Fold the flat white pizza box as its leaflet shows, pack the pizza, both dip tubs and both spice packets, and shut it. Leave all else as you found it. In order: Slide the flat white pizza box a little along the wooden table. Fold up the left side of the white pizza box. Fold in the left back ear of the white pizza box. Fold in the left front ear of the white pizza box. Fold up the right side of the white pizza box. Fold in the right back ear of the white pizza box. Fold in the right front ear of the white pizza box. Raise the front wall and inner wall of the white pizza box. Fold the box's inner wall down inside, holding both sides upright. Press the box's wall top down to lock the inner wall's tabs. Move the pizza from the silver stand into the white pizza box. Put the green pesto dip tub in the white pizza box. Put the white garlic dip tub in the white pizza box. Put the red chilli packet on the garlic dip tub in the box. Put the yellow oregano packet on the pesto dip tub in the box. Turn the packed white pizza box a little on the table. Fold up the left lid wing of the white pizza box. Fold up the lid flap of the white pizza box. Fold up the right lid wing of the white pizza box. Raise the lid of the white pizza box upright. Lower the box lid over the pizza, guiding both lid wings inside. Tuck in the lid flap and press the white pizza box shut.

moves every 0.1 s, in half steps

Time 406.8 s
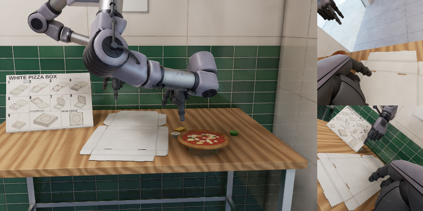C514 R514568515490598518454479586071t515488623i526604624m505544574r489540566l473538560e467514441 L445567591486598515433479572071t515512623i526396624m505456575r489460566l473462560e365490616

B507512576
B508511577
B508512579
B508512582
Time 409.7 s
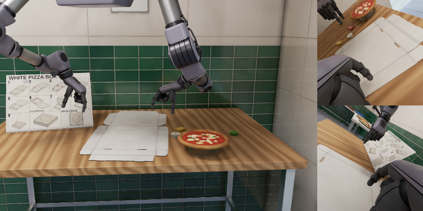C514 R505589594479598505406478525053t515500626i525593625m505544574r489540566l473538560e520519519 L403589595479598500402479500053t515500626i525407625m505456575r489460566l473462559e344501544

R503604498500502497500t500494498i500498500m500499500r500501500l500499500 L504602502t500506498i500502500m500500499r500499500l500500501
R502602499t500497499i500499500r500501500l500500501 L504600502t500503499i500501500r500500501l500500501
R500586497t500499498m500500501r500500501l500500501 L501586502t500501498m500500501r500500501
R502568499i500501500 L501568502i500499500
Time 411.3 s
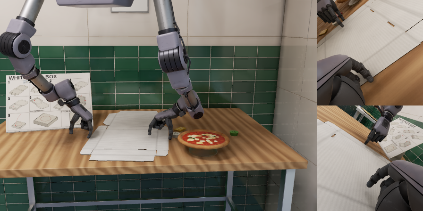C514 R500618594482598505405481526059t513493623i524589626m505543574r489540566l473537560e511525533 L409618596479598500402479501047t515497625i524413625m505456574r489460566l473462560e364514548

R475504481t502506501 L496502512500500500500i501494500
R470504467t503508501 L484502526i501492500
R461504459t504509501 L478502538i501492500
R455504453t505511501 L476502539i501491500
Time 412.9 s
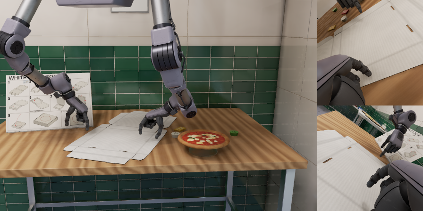C514 R491611580481598505406480526036t520515624i524589626m505543574r489540566l473537560e506521517 L400611608479598501402479501055t515497625i526397624m505456574r489460566l473462560e354514556

R498462494499502498500t495494493i500496494 L497462492498504497500t500497496i499514501
R481484491497506495500i500494491 L505484479493508493500t500493491i499516496
R462494488494510487500t498499493i500496493 L516496467486512488500t500495492i499514490
R446496482492514481500t500503493i500496493 L524496454480518482500t500496493i500506493
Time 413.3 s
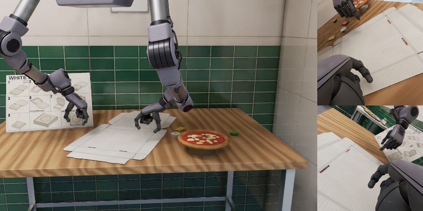C514 R485607577488599503406488532038t515510616i524583617m505543574r489540566l473537560e503518510 L402607602486599495401487510038t515490617i524418618m505456574r489460566l473462560e352512555

R435494477491518477500t500503499i500497500r500500499 L529496441475522478500t500496493i500504493
R431494478490518475500t501513498i499487497m500500498r500500497l500500498 L532494438475524478500t500497499i500503500m500500499
R433492478491516477500t500501498i500499498m500501500r500500499l500500499 L532494441475522478500t500489499i499511498m500500497r500500498l500500498
R441494482492516479500t500506498i500494497m500500499r500500499l500500499 L527496447478520479500t500499500i500501500m500501500r500500499l500500499
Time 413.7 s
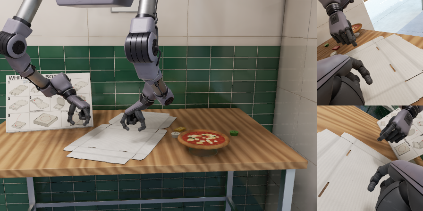C514 R473606573504600497410505543025t516519613i523574614m505544573r489540564l473537559e485513502 L409606590498598480403503526031t515485614i524422616m505456573r489460566l473462559e357514554

R459496487494512485500t500511497i499491497m500500497r500501498l500500498 L520498462484516484500t501494498i500505498m500500499r500500499l500500499
R471496491496508491500t499497500i500502500m500500501r500500501l500500501 L514498475489510491500t501491497i500508497m500500497r500500497l500500498
Rt500492499i501508500m500500502 L508500490t500489497i499511496m500500497
R496500498i501510500 L502500496t499506500i500494500m500500502r500500502l500500501
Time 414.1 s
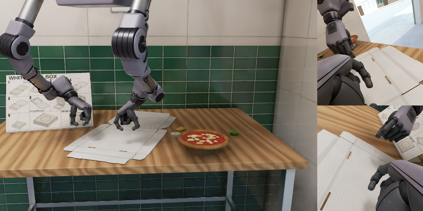C514 R467605570512599493414514548030t515516612i524577613m505544574r489540565l473537559e476510500 L412605584504596472406513533014t516474610i523433611m505457571r489460562l473462557e360515554

Rr500500501 Lt499509498i501492498l500500503
Lt500511501i501489501
R500504500 L498504501l500500501
R494520499500502500500 L494524502499502498500t500503501
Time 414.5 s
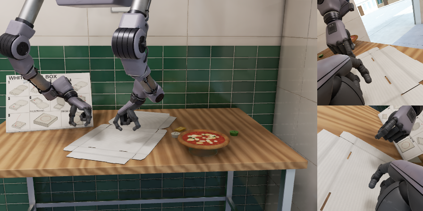C514 R467606570512599493413514548033t516513611i524579612m505544574r489540566l473537559e476510500 L412605584504596472406513533031t516485611i524421612m505456574r489460566l473462560e360515554

R488540496500504500500 L491546504499504498500
R485560496500504500500 L489560505500506500500
R488572496499504498500 L491566504
R493566493 L495552503500502500500
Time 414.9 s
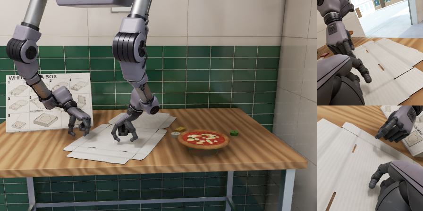C514 R464620569512599492415514551033t516513611i524580612m505544574r489540566l473537559e475513506 L410619584504596471408515535033t515486611i524420613m505456574r489460566l473462560e364520561

R495556489 L498536501
R496540488 L502520499
R501536484 L505512497
R505532482i501506507 L516506491
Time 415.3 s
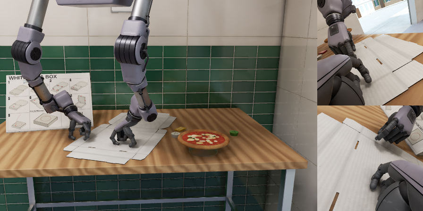C514 R462624569509599493415511552031t516513610i524575606m505544574r489540566l473537559e476515509 L410623585504596471408514536033t516486610i524420613m505456574r489460566l473462560e367521565

Ri501507508 L526502489
Rt500501501i501509510 L520490491
Ri501510510 L509482491
Ri501512511 L492496499t498498500
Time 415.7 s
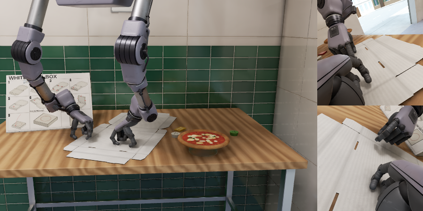C514 R462624570508599494415510552032t515512611i523574607m505544574r489540566l473537559e477516509 L412621584503596471408514536035t515489612i524420613m505456574r489460566l473462560e368521563

L481514504t499497499
R503532483 L493514500
R499532484 L511504492
R497532485t500502501 L521502488t499502501
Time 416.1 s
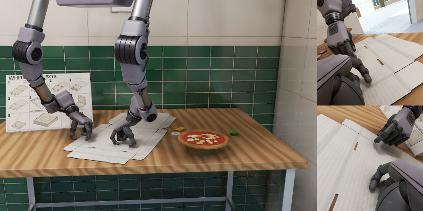C514 R462624570508599494415510552031t515512611i523572608m505544574r489540566l473537559e476515509 L412623584503596471408514536033t516487610i524420613m505456574r489460566l473462560e368522564

R494532485t500503501i501514510 L522502490
R494532485i502517510 L521504488t498500501
R494532485497498492500i502519509 L521504488
Rt500504500i502523509 L520506486t497496501
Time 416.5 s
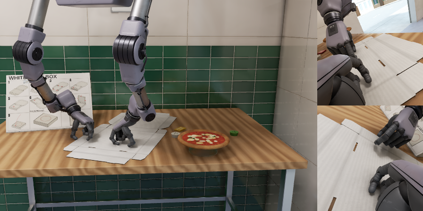C514 R461624570509599494415511552029t515511611i523567607m505544574r489540566l473537559e475515510 L414623584502596472408512536038t518492611i524420613m505456574r489460566l473462560e369522563

R497532482t500505501i502525509 L518506487498500497500t496494501
Rt500505500i502527508 Lt495493500
Ri503529508 Lt495491499
Ri503530508 L514508488t495490499
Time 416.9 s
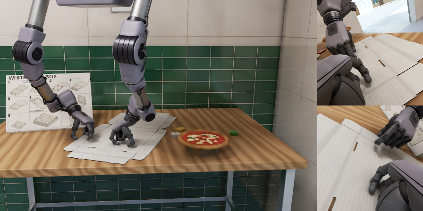C514 R461624570509599494415511552027t515514611i523567607m505544574r489540566l473537559e475515510 L414622584501596472408512537038t517492612i524420613m505456574r489460566l473462560e370522563

R497530482t500504501i503532507 L514506488t494489498
R497528482t500503501i503533507 L516500489t494488498
R497526482i503535506 L516496489
R496526483i503535505 L518494490t496487497
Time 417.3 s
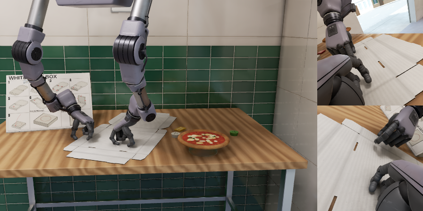C514 R461624570509599494415511552026t516516611i523570607m505544574r489540566l473537559e475516509 L413622583501596472408512536039t515492613i524420613m505456574r489460566l473462560e369521562

Rt500500501i503536505 L517492493t497485496
Ri503536504 L518492495t497485495
Rt500498501 L518490495t498484494
Ri503534504 L518490495
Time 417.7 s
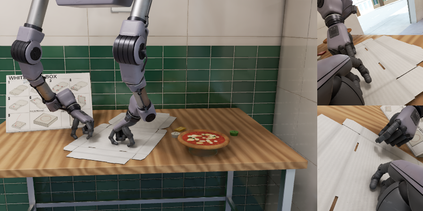C514 R461624570509599494415511552028t514516611i524575607m505544574r489540566l473537559e476515509 L413621583502596471408513536039t514492614i524420613m505456574r489460566l473462560e369521562

Rt501497501 L520490493t498484493
Rt502497502 L520490493
L520490493t498484492
Ri503530505 L521490492t499485492
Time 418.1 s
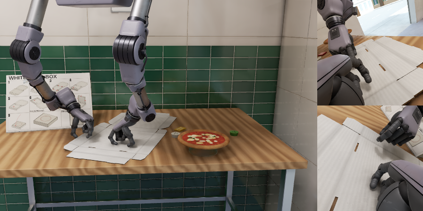C514 R461624570509599494415511551030t514515611i524577607m505544574r489540566l473537559e475515509 L413619583502596471408513536037t514491613i524420613m505456574r489460566l473462560e368521561

Rt503497502 L523490494t499485492
Ri502529505 L524492493
Rt503497502i502528506 L524492493
Rt504497502 L526492492t499487493
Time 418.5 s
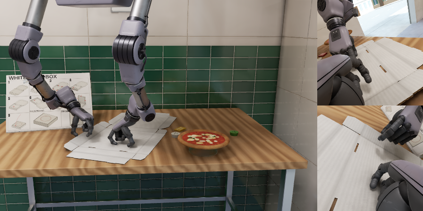C514 R460624570509599494415511551032t515513611i524577607m505544574r489540566l473537559e475515509 L413618583502596472408513536034t515488611i524420613m505456574r489460566l473462560e368520560

Ri502527506 L528492491t499487493
L529492489
Rt503498501i502526506 L531492488
R506526484 L532492487
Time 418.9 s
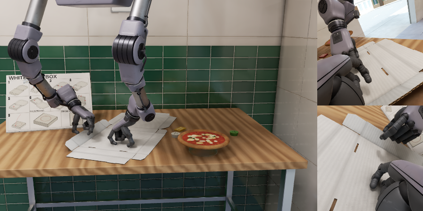C514 R460624570509599494415511551033t516512611i524577607m505544574r489540566l473537559e475515509 L415615583502596472408512537031t516484608i524420613m505456574r489460566l473462560e367520559

R509526484i502525507 L534492486
R510526483t502499501i502524507 L536492485t497493498
R510526483t501499501i502523507 L536494485
R511526485i502521507 L536494485t496497501
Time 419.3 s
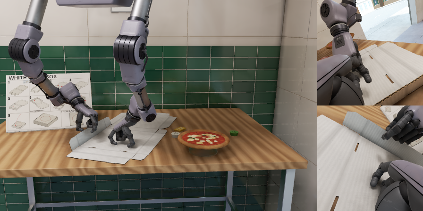C514 R461624569508599494415510552034t518513611i524582607m505544574r489540566l473537559e476515509 L420613582503596471408513536027t515480606i524420613m505456574r489460566l473462560e369519556

R511526485t499498501i501518508 L537490486497500495500t497499501
R510526486i501515508 L538490488495500489500t498499502
R510526486t498499501i501512509 L541498489495500486500t499499502
Rt498499500i501510509 L541508489t500498503
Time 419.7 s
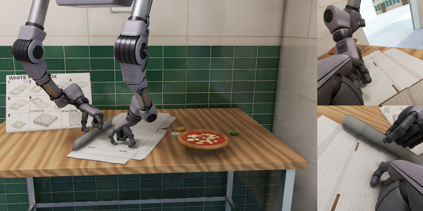C514 R462624569507600494415509552036t517513612i524584608m505544574r489540566l473537559e477515508 L426612579508595469409520536031t513484609i524420613m505456574r489460566l473462560e373520555

Rt498499500i501507509 L541518489t500498503
Ri500506509 L536528489t500498503
Rt499501499i500504509 L528528491t500499502
Rt500501499i500504509 L516518491499500498500t500500502
